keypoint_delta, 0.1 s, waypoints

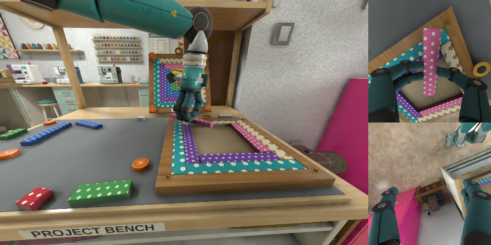R 458 -138 -34, 0 100 0, -95 0 30, 126, tips 0 -75 146, 12 74 147, -12 74 147. L 18 133 355, -6 100 0, 50 2 87, 22, tips 0 21 130, 12 -18 130, -12 -18 130. Base. Head 18 22. Camera 196, 0 37 93, 100 0 0

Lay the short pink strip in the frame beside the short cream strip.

R500500500500501501500500501i500500500 L553502517480500491516502510t500495497i500503499m500503499 B500500500 E497500
